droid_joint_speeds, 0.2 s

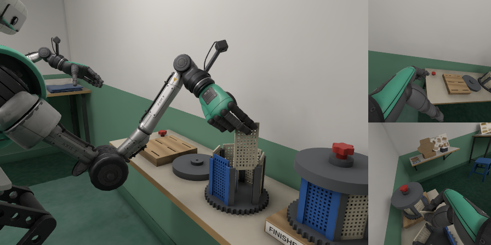R joints 48 10 17 105 -56 -106 100, 499 -542 227, 54 -51 -68, -74 -67 -8, 0, tips 15 37 124, 23 51 126, 6 54 124, -10 43 56, -22 41 51. L joints -14 81 39 121 112 -51 39, 473 242 262, -1 -76 -64, -100 0 2, 96, tips 15 12 123, 21 -106 124, 4 -106 125, -13 -107 122, -28 -104 102. Torso joints 191. Base. Camera -35 -868 413, 67 69 -28, 71 -70 -1

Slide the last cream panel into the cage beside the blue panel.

[-0.22, -0.09, 0.06, 0.04, 0.03, 0.13, 0.16, 1.00, 0.000, 0.000, 0.000, 0.000, 0.000, 0.000, 0.000, 0.000, 0.000, 0.000, 0.000, 0.000, 0.000, 0.000, 0.000, 0.00, 0.00, 0.00, 0.00, 0.00, 0.00, 0.00, 0.00, 0.000, 0.000, 0.000, 0.000, 0.000, 0.000, 0.000, 0.000, 0.000, 0.000, 0.000, 0.000, 0.000, 0.000, 0.000, 0.000, 0.000, 0.000, 0.00]
